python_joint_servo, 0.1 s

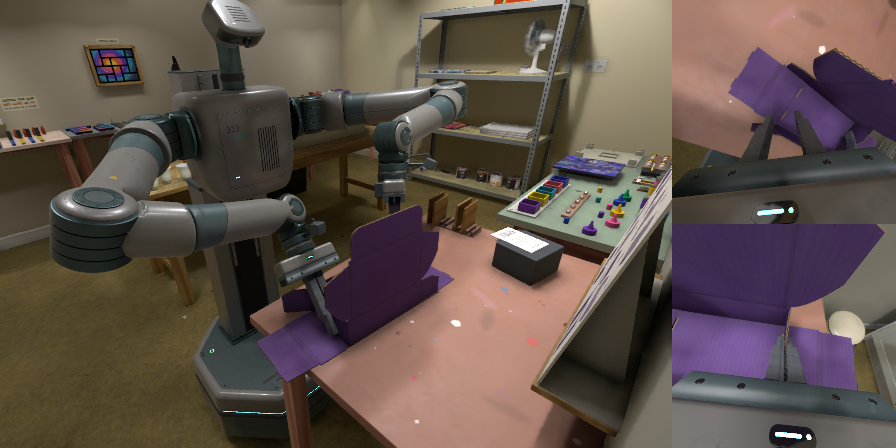R joints 87 30 -110 129 -144 87 -70, 588 -115 19, 63 -4 -77, -6 -100 0, 2. L joints 98 39 -100 123 -99 74 -54, 546 122 97, 22 -14 -97, 62 -75 25, 40. Torso joints 610. Base. Camera 999 -450 524, -68 58 -45, 66 75 -3
right.servo_j([1.514, 0.529, -1.913, 2.243, -2.510, 1.527, -1.218])
right.gripper.move(0.002)
left.servo_j([1.706, 0.684, -1.738, 2.151, -1.736, 1.286, -0.941])
left.gripper.move(0.040)
torso.move(0.610)
base.move(0.000, 0.000, 0.000)

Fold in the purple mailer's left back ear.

right.servo_j([1.496, 0.528, -1.922, 2.204, -2.505, 1.486, -1.236])
right.gripper.move(0.000)
left.servo_j([1.696, 0.754, -1.755, 2.173, -1.808, 1.209, -1.320])
torso.move(0.608)
